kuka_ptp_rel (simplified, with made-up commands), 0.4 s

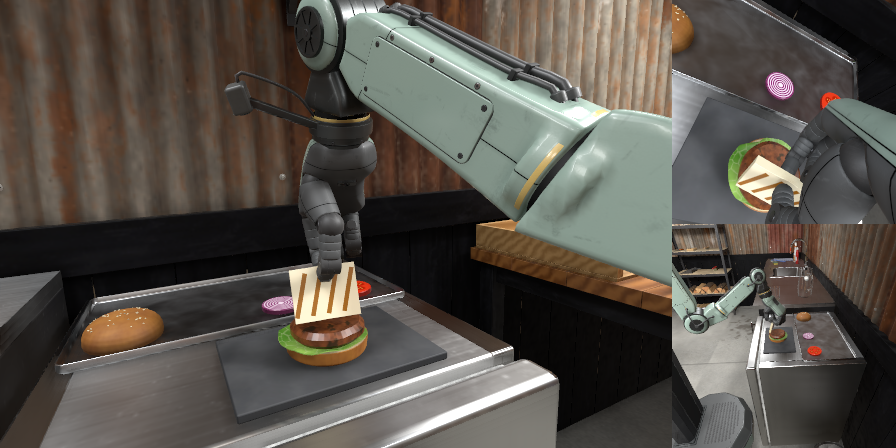R joints -14 6 118 -12 -108 31, 506 90 103, -27 12 -96, 88 -37 -29, 0, tips 22 41 129, 24 68 131, 8 52 88, -13 49 78. Torso joints 733. Camera 140 284 240, 86 -49 -16, -50 -86 -4

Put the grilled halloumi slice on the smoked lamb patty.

PTP_REL {A1 0.01, A2 -0.94, A3 -1.04, A4 -0.06, A5 1.77, A6 0.44}
GRIP(2.3)
SET_thumb({thumb_x 0.4, thumb_y -3.2, thumb_z -0.5})
SET_index({index_x -0.1, index_y 5.5, index_z -0.4})
SET_middle({middle_x 0.1, middle_y -0.2, middle_z 1.5})
SET_ring({ring_x 0.0, ring_y -1.0, ring_z 1.8})
